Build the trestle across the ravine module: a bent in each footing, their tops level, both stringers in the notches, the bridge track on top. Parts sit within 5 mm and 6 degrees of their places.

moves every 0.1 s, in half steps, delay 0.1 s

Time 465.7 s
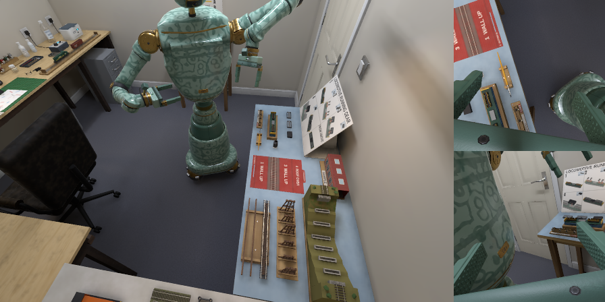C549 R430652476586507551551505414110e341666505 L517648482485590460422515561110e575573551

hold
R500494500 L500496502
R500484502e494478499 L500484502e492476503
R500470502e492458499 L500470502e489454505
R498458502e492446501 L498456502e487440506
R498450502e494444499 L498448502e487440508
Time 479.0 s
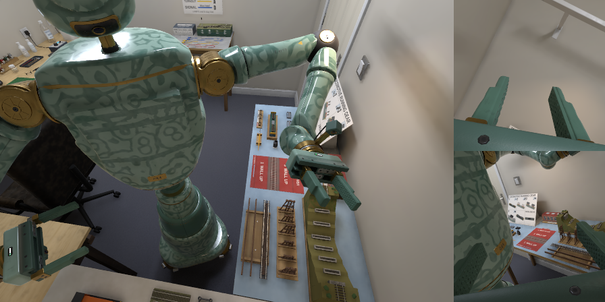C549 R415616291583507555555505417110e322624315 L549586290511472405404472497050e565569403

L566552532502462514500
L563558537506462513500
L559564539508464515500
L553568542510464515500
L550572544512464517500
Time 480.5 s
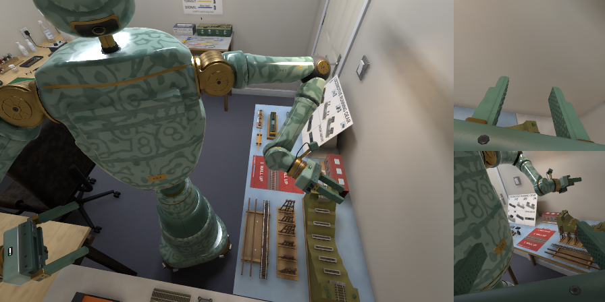C549 R415616291583507555555505417110e322624315 L580640323582518446455463419050e565587402

L474586553527482523500
L468584552527484525500
L462584551527486525500
L456580550527490525500
L449576548527492527500
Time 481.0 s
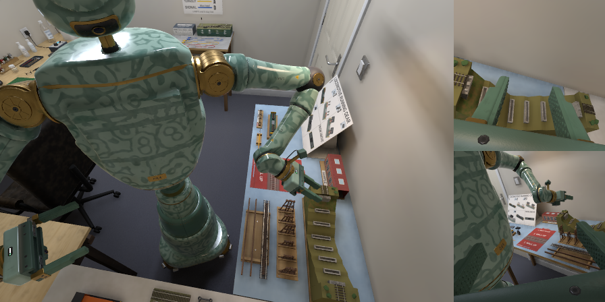C549 R415616291583507555555505417110e322624315 L573665338582548469477479405050e563597402

L443574547527492527500
L444564541525494525500
L452552534521496522500
L465534524514498516500
L483516512
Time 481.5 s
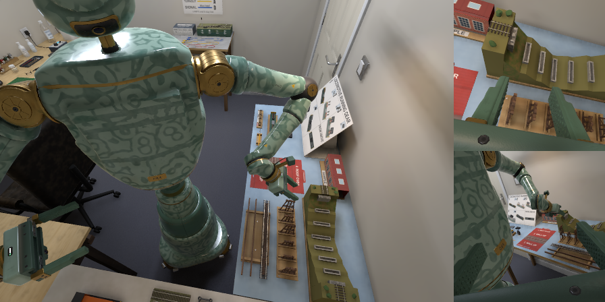C549 R415616291583507555555505417110e322624315 L559682350571570488485497401050e561605403

L494504503502500502500
L500500500
hold
hold
L500500500
L500510502500500500478
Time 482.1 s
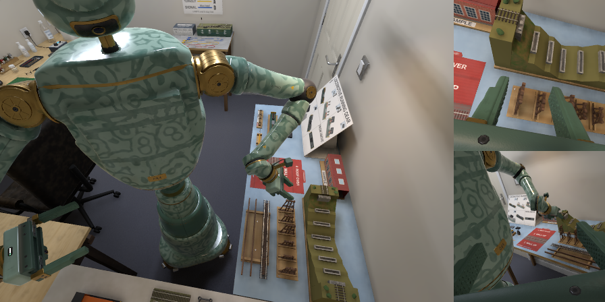C549 R415616291583507555555505417110e322624315 L557684351568572490485500401050e560606403

L502530502
L502550502500500502500
L502566504
L502566504
L500554504502500500500
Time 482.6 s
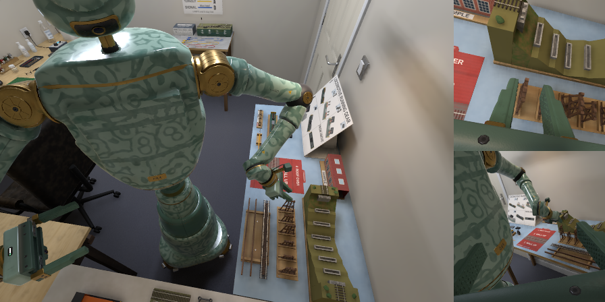C549 R415616291583507555555505417110e322624315 L558694351568573490486500401028e558612402

L500542500
L500538500
L500528500
hold
hold
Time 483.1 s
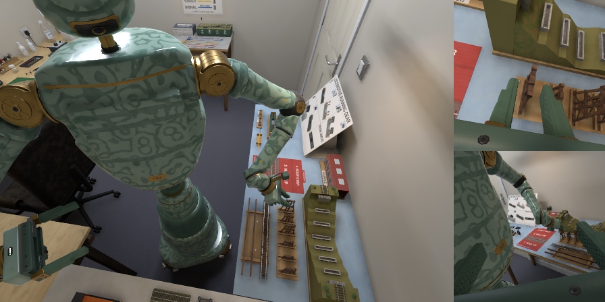C549 R415616291583507555555505417110e322624315 L558706352568573491486501401028e554619401

hold
L498500500500500502472
hold
hold
hold
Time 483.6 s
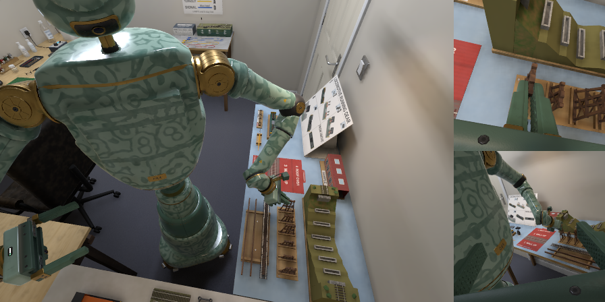C549 R415616291583507555555505417110e322624315 L558706352567573491486501401005e554619401

L500496502
L502480500
L504460498
L511440491
L520428481
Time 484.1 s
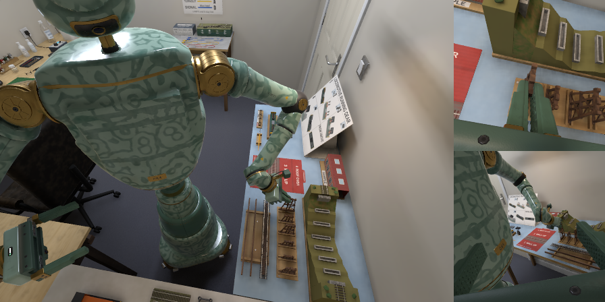C549 R415616291583507555555505417110e322624315 L558702351567573491486501401005e556617402

L540432461
L556442445500500498500
L567458434
L570474429
L572492429
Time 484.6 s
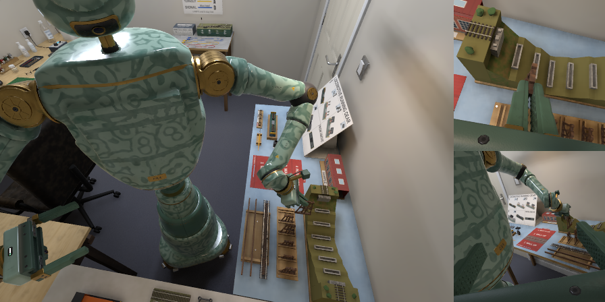C549 R415616291583507555555505417110e322624315 L571686339568573491486501401005e561607399

L570508429
L565530436
L552550447
L529554470
L511548489
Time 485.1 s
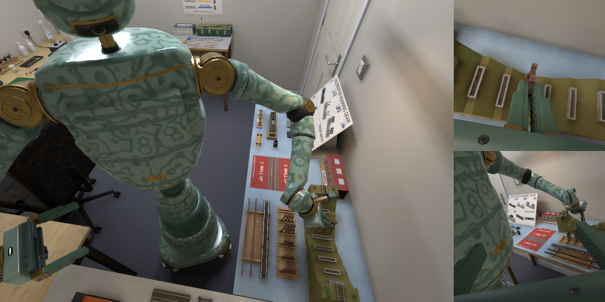C549 R415616291583507555555505417110e322624315 L587693322568573491486501401005e558615390

L500528500
L498512502
hold
hold
L498500500
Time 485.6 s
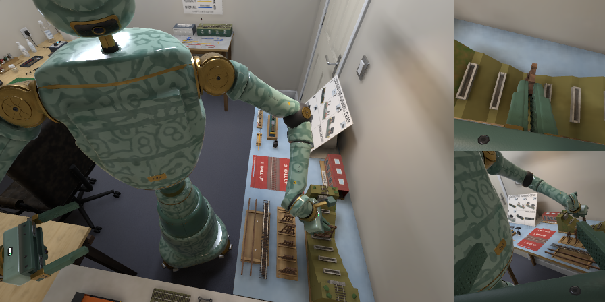C549 R415616291583507555555505417110e322624315 L588698322568573491485501401005e556619388

hold
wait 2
L500504500498502502500
L500506500
L500508500
L498508500
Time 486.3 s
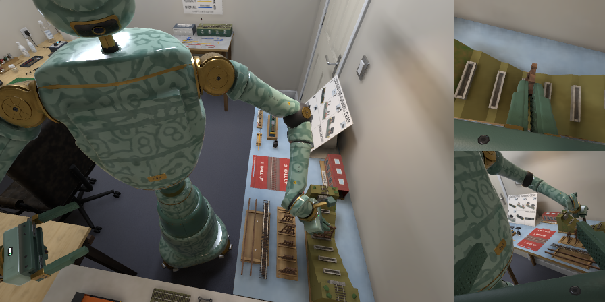C549 R415616291583507555555505417110e322624315 L588699322567573490485500401005e556619388

L498510500
L500512500
L500512500
L500510500
L500506500
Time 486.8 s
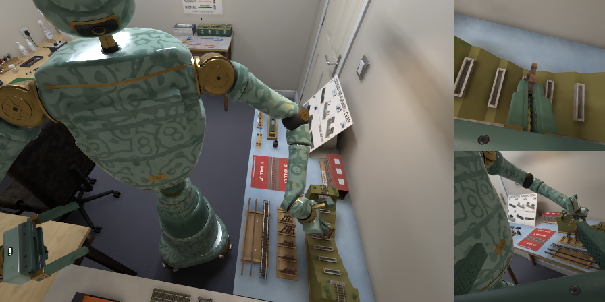C549 R415616291583507555555505417110e322624315 L588702321567573490485500401005e555621387

hold
hold
L500500500500500500519
hold
hold
hold
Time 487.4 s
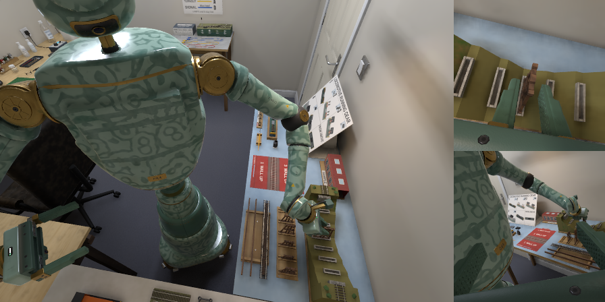C549 R415616291583507555555505417110e322624315 L588703321567573490485500401024e554621387

L494490503
L486472504
L472458505500500500504
L460454505
L439464509
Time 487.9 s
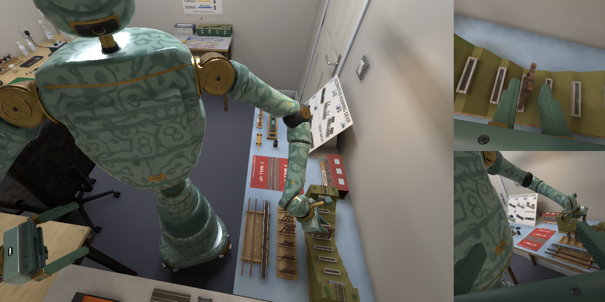C549 R415616291583507555555505417110e322624315 L585698322567573489484500401028e556619389

L413482514500498498500
L395500517e482532500
L391520517502498496500e471548495
L411532515
L439542509500500498500
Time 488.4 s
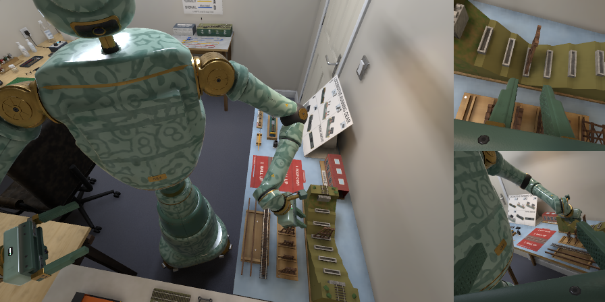C549 R415616291583507555555505417110e322624315 L563694326568572490485500401028e553623390

L470536506
L488520503
hold
L498502500
hold
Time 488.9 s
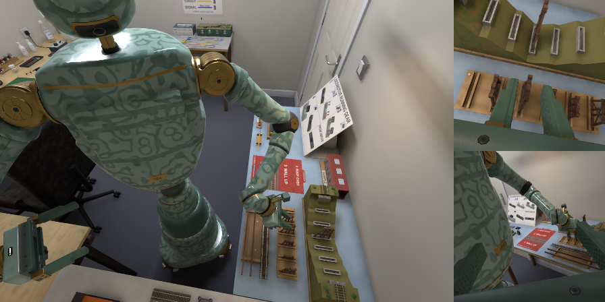C549 R415616291583507555555505417110e322624315 L555701327569571490485500401028e548630389

L500500500
hold
L500508500
L500524500
L502534500
L502536500
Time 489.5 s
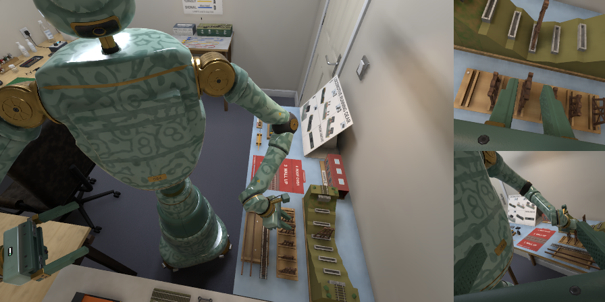C549 R415616291583507555555505417110e322624315 L555704327569572490485500401028e548631389

L500526500
hold
hold
hold
L500500500500500500472
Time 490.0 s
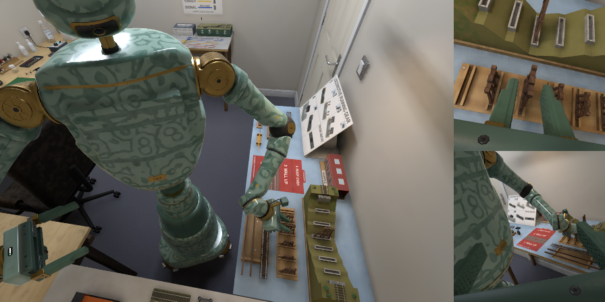C549 R415616291583507555555505417110e322624315 L555709327569572490485500401028e546633388

hold
hold
hold
L500496500
L500480500
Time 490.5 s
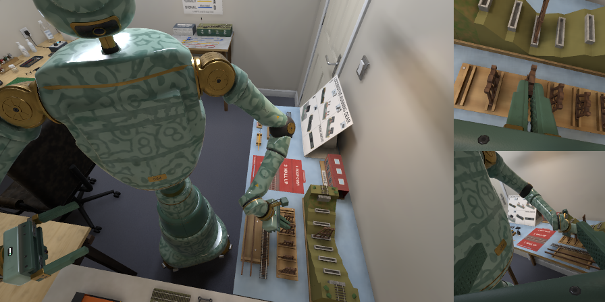C549 R415616291583507555555505417110e322624315 L555709327569572490485500401005e546633388

L504462500
L519446492
L538440481
L561444469
L578452460
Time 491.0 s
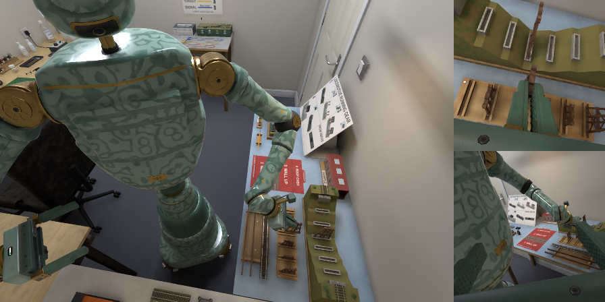C549 R415616291583507555555505417110e322624315 L560697324569572490485500401005e550628389

L585462455
L585474455
L585494455
L578512460
L547530474
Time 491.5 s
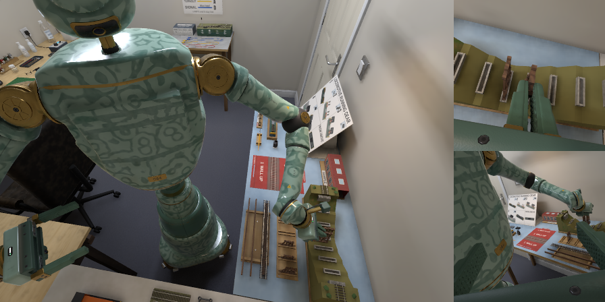C549 R415616291583507555555505417110e322624315 L582692312569572490486501401005e554621383

L519536490
L502526500
L498512502
hold
hold
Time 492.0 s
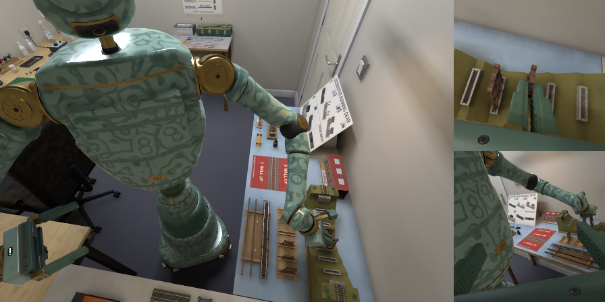C549 R415616291583507555555505417110e322624315 L586698310569572490485500401005e552624379

hold
L500502500
L500506500
L500510500
L500510500
L500510500
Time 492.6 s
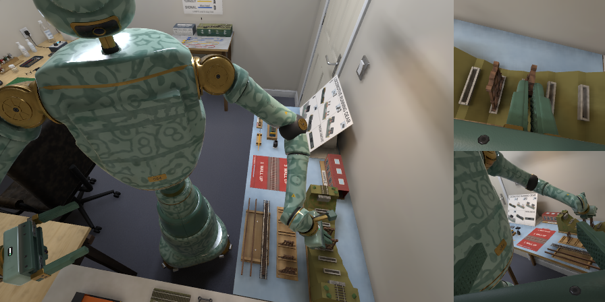C549 R415616291583507555555505417110e322624315 L586699310569572490485500401005e552625379

L500510500
L498510500
L498510500
L500508502
hold
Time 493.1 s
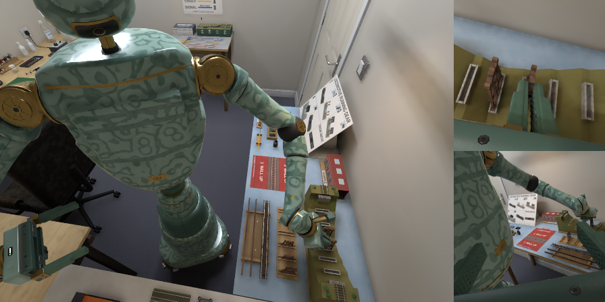C549 R415616291583507555555505417110e322624315 L586702310569572490485500401005e551626378

hold
L500500500500500500519
hold
hold
hold
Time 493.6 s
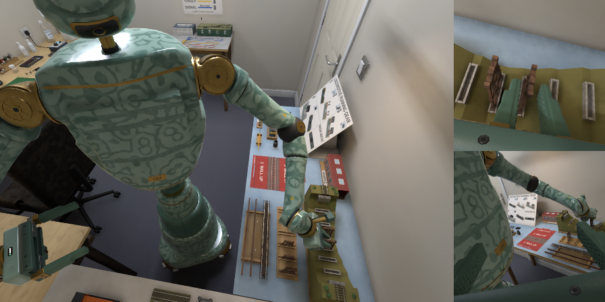C549 R415616291583507555555505417110e322624315 L586702310569571490485500401024e551626378

L494490503
L486472504
L474458501500500500504
L461450495
L445458480
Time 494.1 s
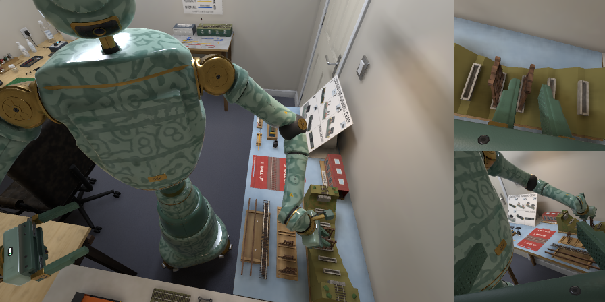C549 R415616291583507555555505417110e322624315 L583697310569571489485500401028e552624380

L423472461
L409492447500500498500
L406508439
L410524438502500496500e440546433
L414538440e435540429
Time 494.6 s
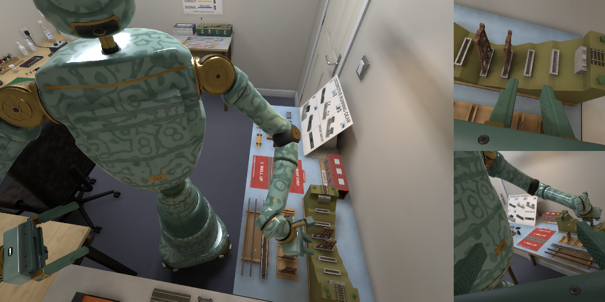C549 R415616291583507555555505417110e322624315 L564692300570571489485500401028e545631372

L432548452500500498500
L458552471
L480542488
L496520497
L498506500
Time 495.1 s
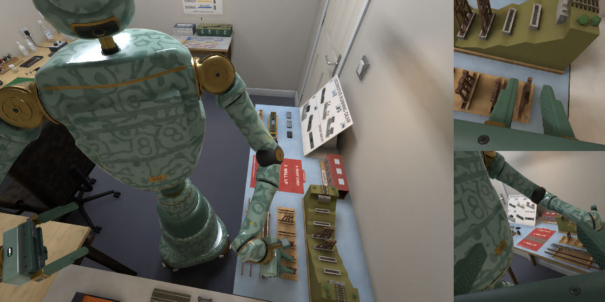C549 R415616291583507555555505417110e322624315 L549703290571570490485501401028e532639359

hold
hold
hold
L502516502
L502532500
L500538500
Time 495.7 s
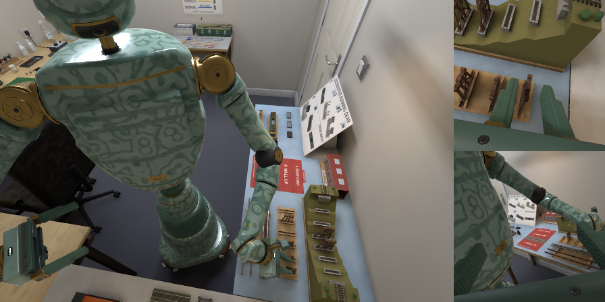C549 R415616291583507555555505417110e322624315 L549706290571570490485500401028e531639359

L500534500
L500522502
hold
L498500500
L498498500500500500472
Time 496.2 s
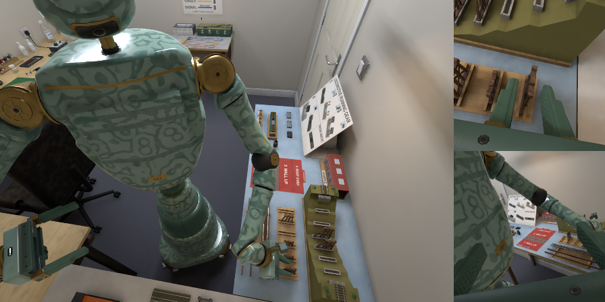C549 R415616291583507555555505417110e322624315 L550713290571570490485500401028e528640357

hold
hold
hold
L500496500
L500478500
L502456504
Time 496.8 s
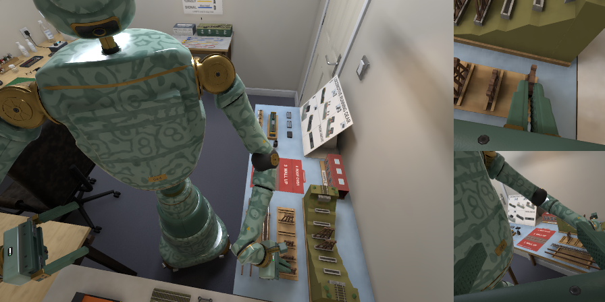C549 R415616291583507555555505417110e322624315 L549712290571570490485500401005e528640357

L509432511
L521418522
L534412534
L546416549e559468555
L558424560e564458563
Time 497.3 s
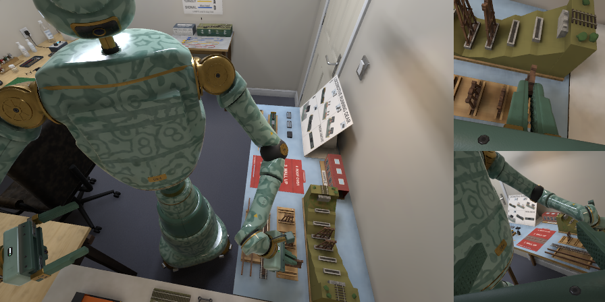C549 R415616291583507555555505417110e322624315 L553695294570570489484500401005e537637365

L565434569e562450567
L569446574
L574456578
L576472581500498500500
L574488582
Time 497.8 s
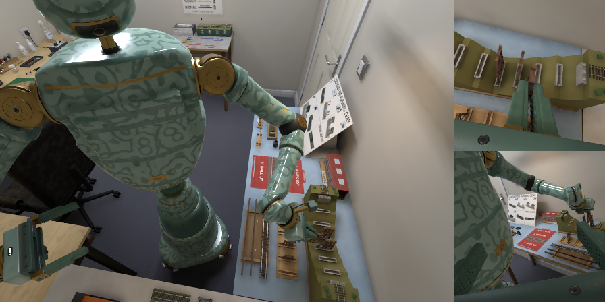C549 R415616291583507555555505417110e322624315 L570679311571570489485500401005e554623383

L572510578
L567534574
L554562560
L537580542
L519578522
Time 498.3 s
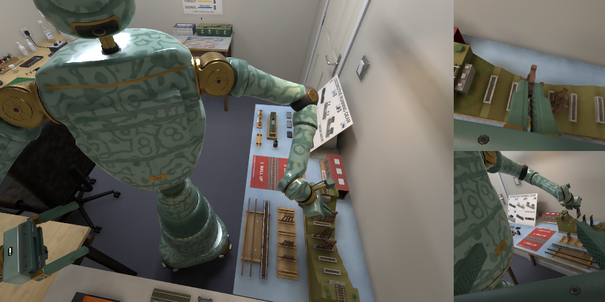C549 R415616291583507555555505417110e322624315 L587685330571570490486500401005e561609396

L505558507
L498534502
hold
hold
hold
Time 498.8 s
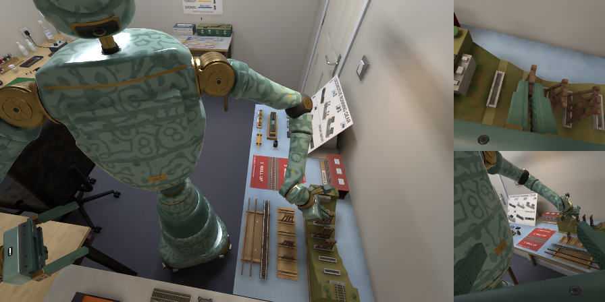C549 R415616291583507555555505417110e322624315 L590698333571570490485500401005e558615395

L500500500
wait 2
L498502500500502498500
L498504500
L498508500500500498500
L498508500
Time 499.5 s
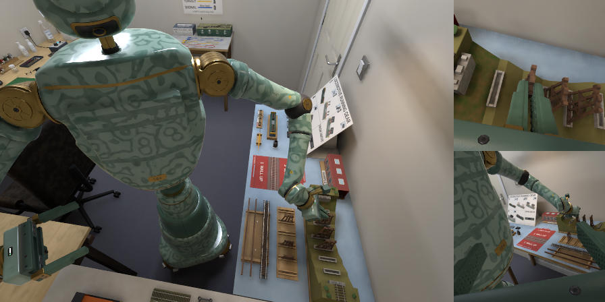C549 R415616291583507555555505417110e322624315 L590698333571569489485500401005e558615395

L498510500
L500512500
L500512500
L500510500
hold
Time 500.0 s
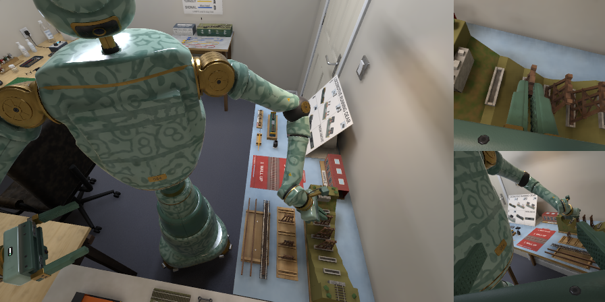C549 R415616291583507555555505417110e322624315 L590701333572569489485500401005e556618395

hold
L498500500
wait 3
L500500500500500500519
hold
hold
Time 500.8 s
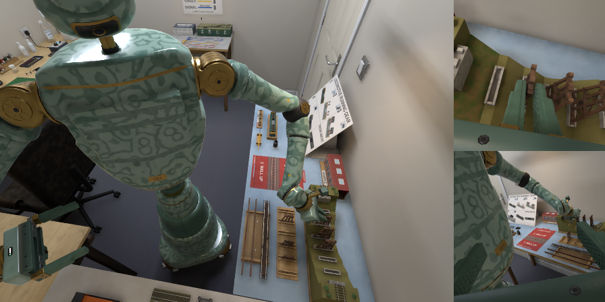C549 R415616291583507555555505417110e322624315 L589702333572569489485500401024e556618394

hold
L494488503
L486470504
L472460505500500500504
L457460507
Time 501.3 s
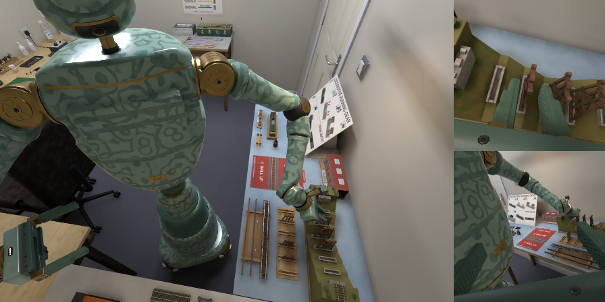C549 R415616291583507555555505417110e322624315 L588699333571569489485500401024e557617395

L433476512500500502500
L409500517
L397526518500500502500
L396546521500498502500
L415554516502498502500
